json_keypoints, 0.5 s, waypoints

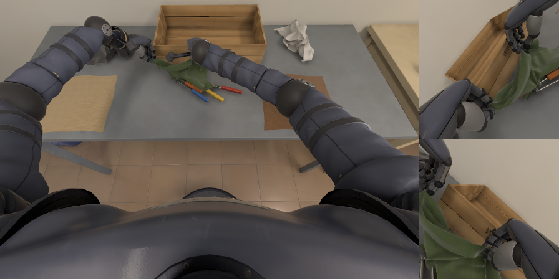R 720 69 85, 30 6 -95, 93 19 31, 0, tips 16 46 122, 22 57 126, 4 55 124, -12 51 121, -28 53 110. L 711 258 90, 7 -5 -100, -83 55 -9, 0, tips 16 -49 120, 21 -58 126, 4 -50 123, -12 -52 122, -28 -53 110. Base. Head 0 66. Camera 110 0 596, 41 0 -91, 0 -100 0
{"right": {"points": [684.3, 62.0, 199.0, 711.2, 67.3, 81.8, 729.8, 71.1, 87.9], "thumb": [16.2, 46.4, 122.0], "index": [21.9, 57.5, 125.8], "middle": [3.7, 54.6, 123.8], "ring": [-12.3, 51.3, 121.4], "little": [-28.0, 53.2, 109.5]}, "left": {"points": [702.0, 264.1, 209.1, 702.5, 263.3, 88.6, 719.1, 252.3, 90.5], "thumb": [16.0, -48.8, 120.3], "index": [21.2, -58.2, 125.5], "middle": [4.3, -50.4, 122.5], "ring": [-12.3, -51.6, 121.5], "little": [-27.8, -53.4, 109.6]}, "base": [0.0, 0.0, 0.000], "head": [0.001, 1.150]}

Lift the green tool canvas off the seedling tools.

{"right": {"points": [676.6, 62.2, 188.8, 692.4, 65.3, 67.8, 733.4, 73.5, 81.4], "thumb": [15.1, 27.0, 124.7], "index": [20.9, 65.6, 125.6], "middle": [3.8, 65.1, 125.5], "ring": [-12.3, 65.5, 121.3], "little": [-27.9, 67.2, 109.5]}, "left": {"points": [702.6, 268.6, 202.3, 703.1, 267.6, 81.9, 718.5, 255.0, 83.7], "thumb": [17.7, -61.6, 114.1], "index": [19.7, -43.9, 120.4], "middle": [4.4, -49.4, 122.0], "ring": [-12.4, -51.5, 121.6]}, "base": [-0.1, 0.0, 0.000]}
